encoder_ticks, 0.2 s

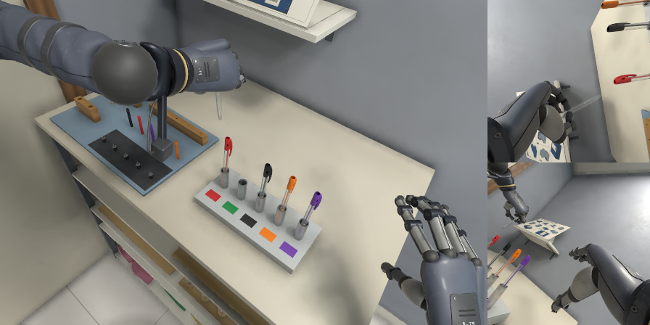R joints 11 61 -39 94 26 38 30, 542 -253 181, 68 60 -42, 31 29 91, 96, tips 15 -12 123, 21 106 124, 4 106 125, -13 107 122, -28 104 102. L joints 67 38 -82 122 1 -84 21, 580 132 263, 66 54 -52, -69 71 -14, 0, tips 18 -36 106, 19 -53 108, 7 -44 64, -10 -42 58, -21 -41 52. Torso joints 816. Base. Camera 214 -182 553, 58 38 -72, 61 -79 8
2171,2737,1608,3112,2339,2481,2385,96,15,-12,123,21,106,124,4,106,125,-13,107,122,-28,104,102,2808,2478,1109,3431,2060,1093,2284,0,18,-36,106,19,-53,108,7,-44,64,-10,-42,58,-21,-41,52,816,0,0,2048

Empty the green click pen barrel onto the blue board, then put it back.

2170,2737,1609,3113,2339,2480,2385,96,15,-12,123,21,106,124,4,106,125,-13,107,122,-28,104,102,2802,2486,1074,3449,1995,1149,2259,0,18,-39,105,20,-49,105,7,-44,64,-11,-42,57,-21,-41,52,816,0,0,2048
